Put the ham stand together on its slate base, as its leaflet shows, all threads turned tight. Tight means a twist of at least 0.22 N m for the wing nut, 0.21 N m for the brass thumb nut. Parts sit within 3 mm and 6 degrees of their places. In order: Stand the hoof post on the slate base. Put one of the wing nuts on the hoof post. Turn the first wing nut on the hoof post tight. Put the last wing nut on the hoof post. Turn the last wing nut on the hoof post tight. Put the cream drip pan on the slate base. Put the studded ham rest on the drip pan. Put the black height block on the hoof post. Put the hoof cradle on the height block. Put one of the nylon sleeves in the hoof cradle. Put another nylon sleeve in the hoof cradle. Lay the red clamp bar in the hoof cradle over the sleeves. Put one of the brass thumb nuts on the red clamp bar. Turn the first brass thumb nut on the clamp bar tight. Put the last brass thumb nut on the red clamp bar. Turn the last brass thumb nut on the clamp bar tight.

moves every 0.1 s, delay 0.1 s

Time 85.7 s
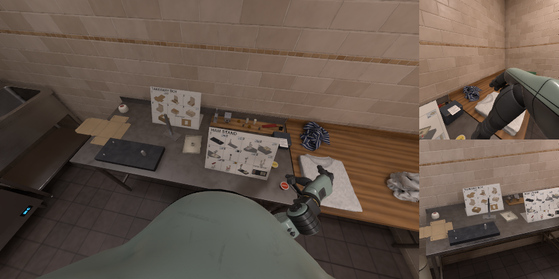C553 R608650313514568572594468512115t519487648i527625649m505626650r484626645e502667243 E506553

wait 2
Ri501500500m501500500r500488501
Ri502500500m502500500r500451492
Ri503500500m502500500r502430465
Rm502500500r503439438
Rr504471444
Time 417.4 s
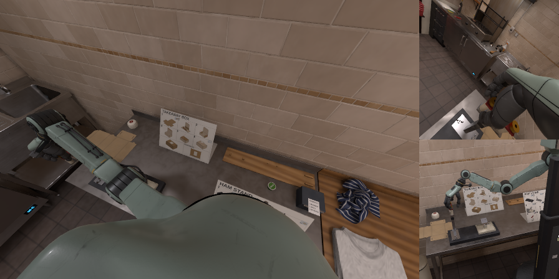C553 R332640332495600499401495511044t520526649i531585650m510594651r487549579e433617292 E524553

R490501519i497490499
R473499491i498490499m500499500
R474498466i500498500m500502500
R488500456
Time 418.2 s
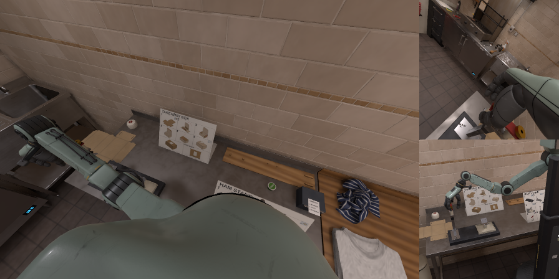C553 R329640322495600500401495512040t520526649i531585650m508586650r487549579e431620285 E524553

R504501529
R502502532
R512502542m498495499
R515502542m497488498
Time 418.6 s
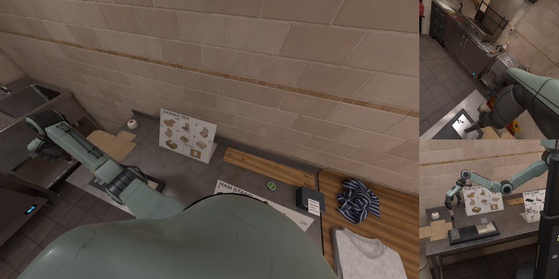C553 R332640331495600499401495510045t520526649i531585650m511595652r487549579e433617291 E524553

R495501524m498491498
R475499497i498488499m499499500
R473498470i500497499
R485500456i501500500
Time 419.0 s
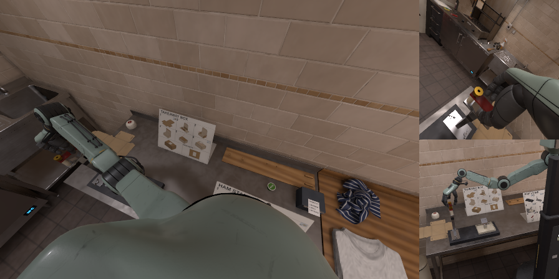C554 R328640338495600498401495512039t520526649i530586650m507583649r487549579e428609293 E524553

R503501458i500501500m501501500
R519499471
R522499498
R515500521
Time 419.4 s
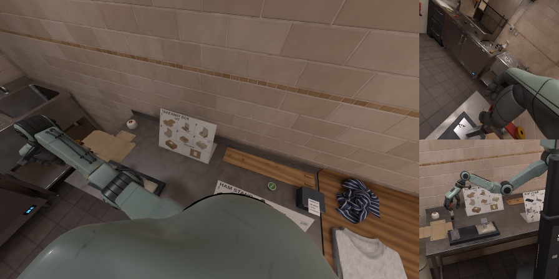C553 R329640322495600500401495512039t520526649i531585650m508585650r487549579e431620285 E524553

R505500528
R501501530
R509502540
R517502545m496490498
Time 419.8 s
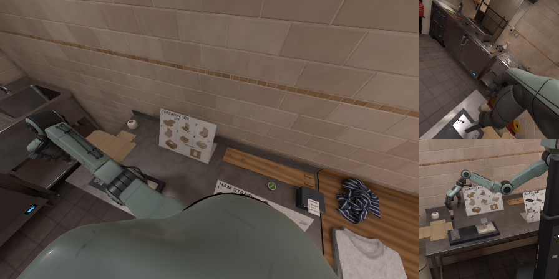C553 R332640330495600499401495510044t520526649i530585650m512594651r487549579e432618291 E524553

R501500526m497490498
R481499502i498487499m499498500
R477498489i500497500m500501500
hold
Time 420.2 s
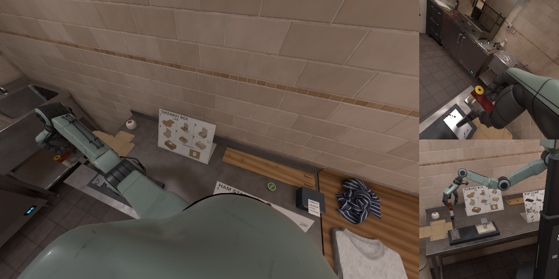C554 R329640338495600498401495512039t520526649i530585650m507584649r487549579e429610292 E524553

R496500498i500501500
Ri500501500
hold
R501499501
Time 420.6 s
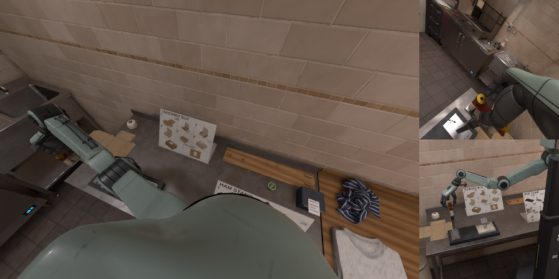C553 R327641337496600499401496512040t520526649i530585650m508585650r487549579e429609293 E524553

R496500489
R491500472
R497500463
R512500464
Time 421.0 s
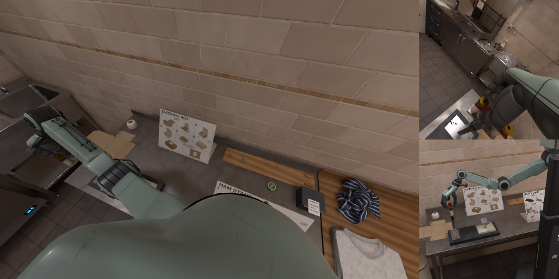C553 R325640332495600499401495512040t520526649i530585650m508585650r487549579e428611290 E524553

R519500479
R517500507
R511500525
R504501529
